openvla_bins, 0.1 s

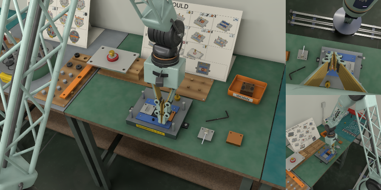R 75 81 1061, 2 81 59, -91 -23 34, 2. Base. Camera 1672, -9 -69 -72

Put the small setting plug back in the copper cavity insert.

128 130 130 128 128 128 0 128 128 128
